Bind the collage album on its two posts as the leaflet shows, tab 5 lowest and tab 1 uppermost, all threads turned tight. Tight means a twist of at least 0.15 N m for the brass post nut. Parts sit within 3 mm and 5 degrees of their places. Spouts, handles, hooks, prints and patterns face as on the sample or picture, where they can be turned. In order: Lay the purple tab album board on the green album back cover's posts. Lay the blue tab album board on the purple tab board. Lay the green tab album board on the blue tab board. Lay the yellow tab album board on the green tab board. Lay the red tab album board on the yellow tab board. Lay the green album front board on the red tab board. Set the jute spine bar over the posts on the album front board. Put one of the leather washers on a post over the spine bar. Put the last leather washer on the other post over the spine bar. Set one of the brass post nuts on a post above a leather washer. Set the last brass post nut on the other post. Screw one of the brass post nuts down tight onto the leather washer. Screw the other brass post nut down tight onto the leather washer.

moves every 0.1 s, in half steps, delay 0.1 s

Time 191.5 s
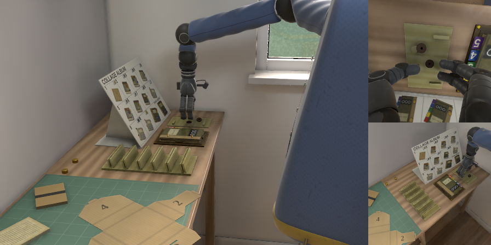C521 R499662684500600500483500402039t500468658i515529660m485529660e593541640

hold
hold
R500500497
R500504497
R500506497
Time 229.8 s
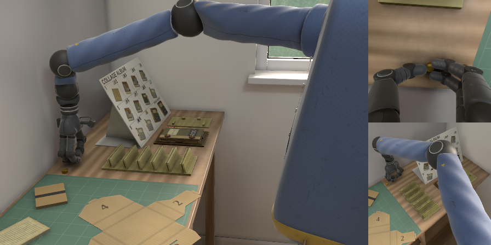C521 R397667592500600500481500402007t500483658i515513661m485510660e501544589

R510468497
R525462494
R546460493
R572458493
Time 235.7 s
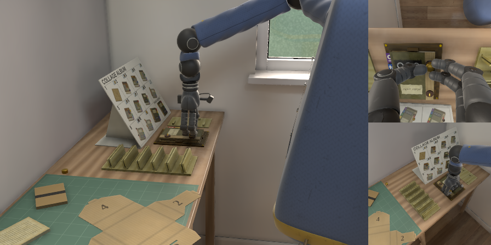C521 R501660629501600500472500404006t500483659i515513661m485509660e598530639

R501494498503582500500
R501496498500594500500e499516502
R500496497502594501500
R500494497502594501500
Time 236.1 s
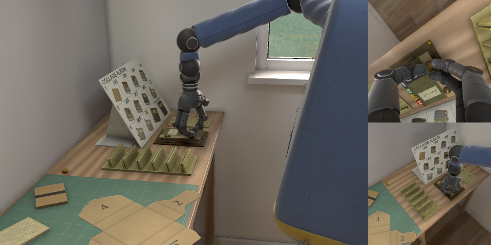C521 R501659629502600500421501438006t500483659i515513661m485509660e599533639

R501496498502594501500t500505498i500492495e502514501
R501496498502594501500t500502499i500496498
R500496497502594501500t500499500i500501500
R500496497500568500500t500498500i500502500m500502500
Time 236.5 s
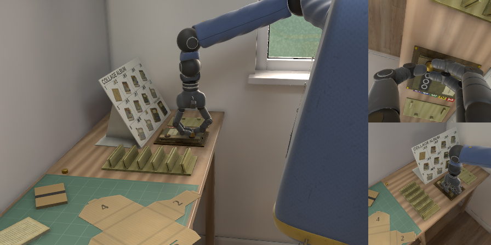C521 R501659629501600500400501505006t500483659i515513661m485509661e600535640

R501496498500530500500t500497500i500504500m500504500
Rt500496500i500505500m500505500
Rt500491500i500510500m500513500
Rt500490500i500512500m500515500
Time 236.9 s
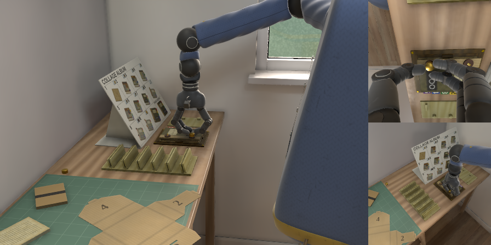C521 R501659629502600500404501527014t500479659i515517661m485513661e601538640

Rt500493500
hold
hold
R502498497
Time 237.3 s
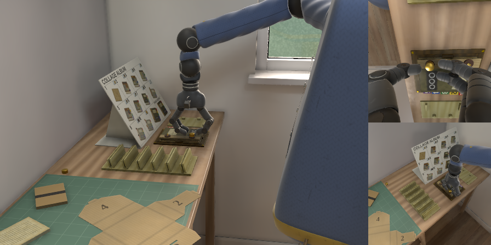C521 R501659629502600500404501527034t500471659i515528661m485527661e601538640

hold
hold
R500496497
R500494497
R500492497e500496500
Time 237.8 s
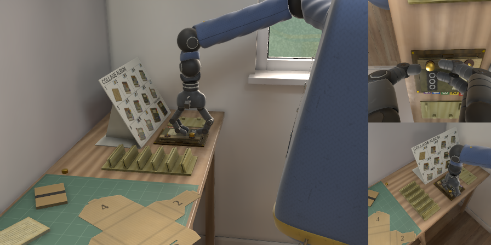C521 R501659629502600500404501527035t500471659i515528661m485527661e601538640

R500482497e498490499
R500470497
R502466497
R502468497e500478497
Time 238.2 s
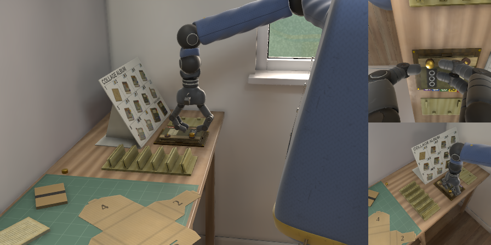C521 R501655629501600500404501527035t500471659i515528661m485527661e602535640

R500480497
hold
hold
hold
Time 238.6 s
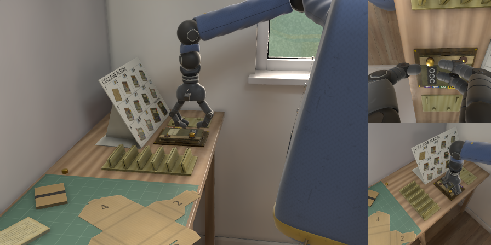C521 R501652629502600500404501527035t500471659i515528661m485527661e602532639

R489496488500494500500
R472494478500488500500
R450494463500480500500
R435494451500474500500e428490491
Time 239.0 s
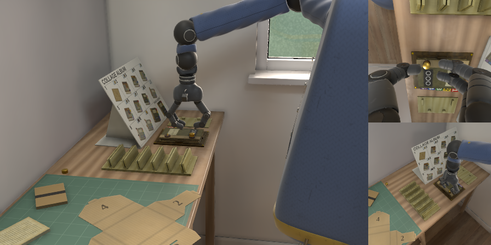C521 R497652626502600500402501521035t500471659i515528661m485527661e598532639

R424494442500470500500e416488487
R419492438500466500500e413494484
R419492438500466500500e411494480
R418492440499466502500e413492477
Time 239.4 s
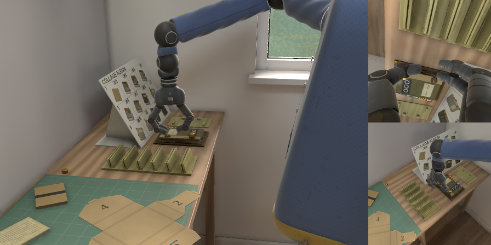C521 R480651613502600500400502497035t500471659i515528661m485527661e580529636

R418492440499466502500e411494473
R418494440500466500500e411496470
R418496440502466501500e414498467
R415496443500466503500e415498463
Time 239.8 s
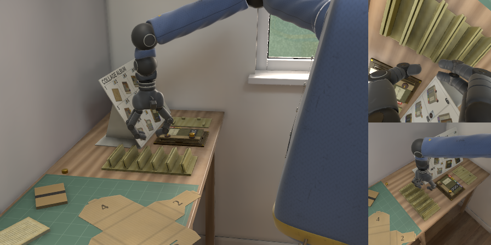C521 R462651600502600500404502471035t500471659i515528661m485527661e560527630

R413496446499464502500e413500459
R410498449499462502500e409504454
R409502454499460502500e412506450
R410504456500460503500e413506446
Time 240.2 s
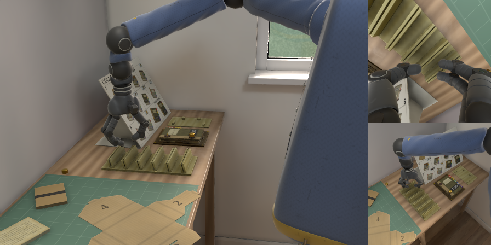C521 R442651589502600500417501445035t500471659i515528661m485527661e540526620

R408504458500460503500e415506443
R409506461502460501500e414508437
R408508465502458501500e414512432
R406510467500458503500e416514429
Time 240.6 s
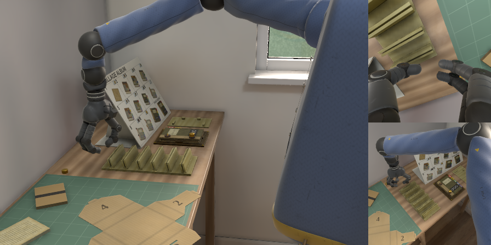C521 R421653580502600500438501422035t500471659i515528661m485527661e521526607

R405510468500458503500e418514423
R407510469500458503500
R416518471500462503500
R432526477502468501500
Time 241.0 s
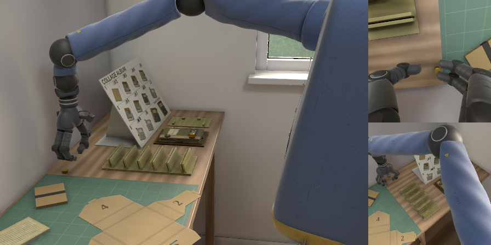C521 R400656574501600499466500406035t500471659i515528661m485527661e503528589

R460532486502482501500
R485528493500494503500
R501516498
hold
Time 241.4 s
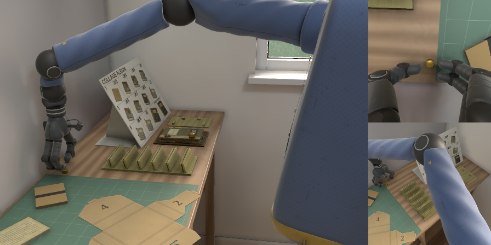C521 R392663571501600499478499402035t500471659i515528661m485527661e494534579

hold
hold
R501498498
R501502498502500501500
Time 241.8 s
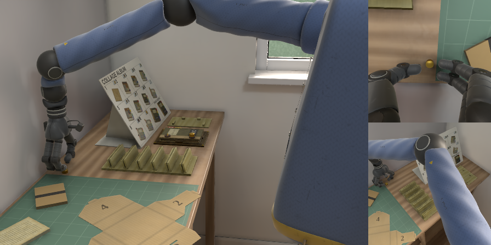C521 R392663571500600499478499402035t500471659i515528661m485527661e495534580

R503504500
R504506498
R502508497
R502508497502500501500
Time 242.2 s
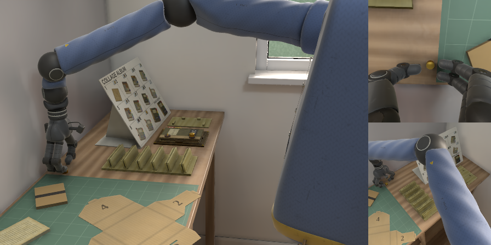C521 R393665571500600500478500402035t500471659i515528661m485527661e495535580

R501506498
R501506498
R502508497
R501508496
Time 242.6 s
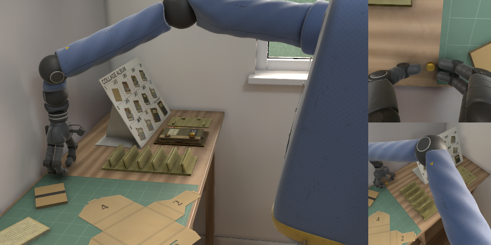C521 R393667571499600500478500402035t500471659i515528661m485527661e495536581

R500508497
R501508498
R501508498
R501496498
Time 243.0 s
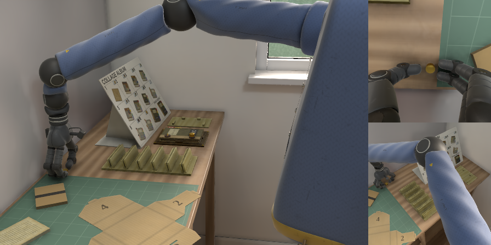C521 R393669571499600500478500402034t500471659i515528660m485527660e495538580

Rm500501500
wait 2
Ri500499500
hold
Rt500502500i500498500m500498500
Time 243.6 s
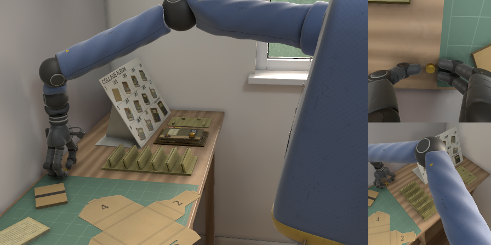C521 R393669571499600500478500402035t500471659i515527660m485528660e495538580

R502494497t500501499i500499499m500499499
R502488497t500503499i500498499m500497499
R501488498t500504500i500495500m500495500
hold
Rt500503500i500496500m500496500
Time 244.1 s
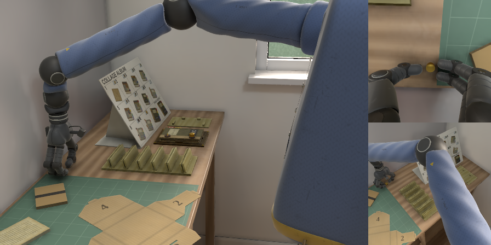C521 R393668571499600500478500402029t500473658i515525660m485525660e495537581

Rt500503500i500495500m500495500
Rt500503500i500495500m500495500
R501496496t500503500i500495500m500495500
Rt500503500i500495500m500495500
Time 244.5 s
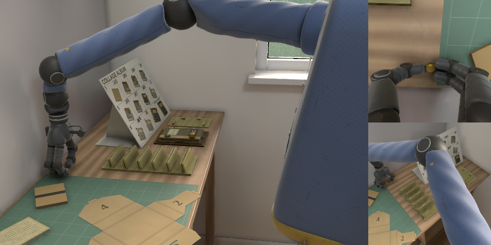C521 R393668571499600500478500402020t500477659i515519660m485520660e495537581

Rt500504500i500495500m500495500
Rt500504500i500495500m500495500
Rt500504500i500495500m500495500
Rt500504500i500495500m500495500
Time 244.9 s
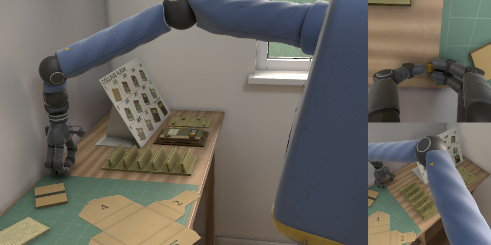C521 R393668571499600500478500402010t500481659i515514660m485514660e495537581

Rt500500499i500499500m500499500
Rt500502498i500498498m500498498
Rt500504497i500497497m500497497
R501498498t500505497i500496497m500496497
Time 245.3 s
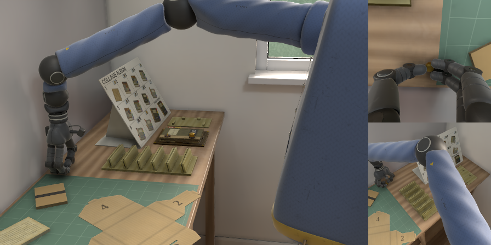C521 R393667571499600500478500402008t500482659i515512661m485512660e495537581

hold
Rt500506498i500495498m500495498
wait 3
R502486497
R504472498
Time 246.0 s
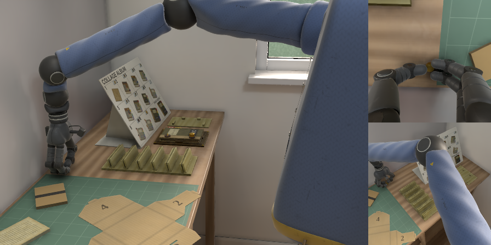C521 R393667571499600500478500402007t500483659i515512661m485513660e495537581

R517464501
R536462506
R561460513501498498500
R583460517
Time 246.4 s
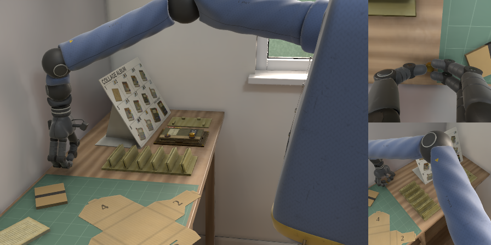C521 R397661572499600501478500402007t500483659i515512661m485512660e499532585

R593458521e569458565
R597460523498498499500
R593462531
R593468538
